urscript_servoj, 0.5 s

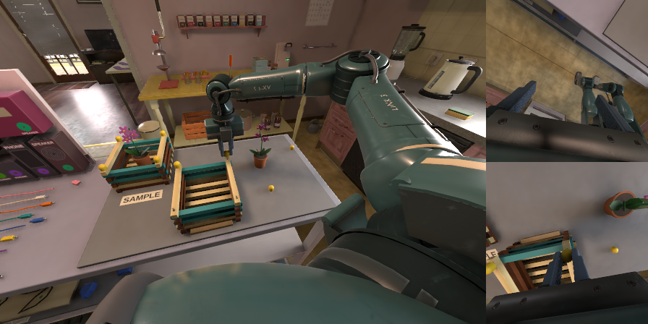R joints 105 43 -109 93 -79 81 66, 499 -221 157, 0 0 -100, -31 -95 0, 19. L joints 140 92 -130 132 -84 99 -139, 297 358 190, -1 0 -100, -1 -100 0, 110. Torso joints 430. Base. Head -31 43. Camera 100 -43 513, 62 -38 -68, -52 -85 0
servoj([1.8335, 0.7431, -1.9099, 1.6181, -1.3837, 1.4089, 1.1432]) # right
rq_move(211) # right
servoj([2.4491, 1.6003, -2.2678, 2.3095, -1.4605, 1.7260, -2.4205]) # left
rq_move(0) # left
set_torso([0.430])
set_base([0.000, 0.000, 0.0000])
set_head([-0.5481, 0.7502])

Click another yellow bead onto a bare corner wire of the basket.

servoj([1.8153, 0.7427, -1.9158, 1.6198, -1.3977, 1.3900, 1.1465]) # right
rq_move(254) # right
set_head([-0.5500, 0.7502])
